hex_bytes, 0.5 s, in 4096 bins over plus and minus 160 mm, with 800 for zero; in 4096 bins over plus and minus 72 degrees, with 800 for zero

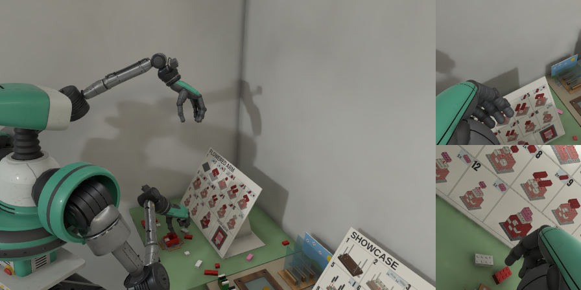R -123 827 1136, 8 99 8, 87 -11 49, 28, tips 14 16 125, 16 75 126, 6 44 74, -10 40 66, -21 39 59. L -80 377 1145, 5 94 -35, -91 -10 -40, 45, tips 15 -17 124, 21 -77 125, 4 -77 125, -13 -77 122, -28 -80 109. Base. Camera 878, 1 38 92, 100 -3 0

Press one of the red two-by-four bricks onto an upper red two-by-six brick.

8277E774B800800800BE080380F7F380080080080080080080080080080080080080080080080080080087C8008008008008008008008008008008008008008008007FB801800
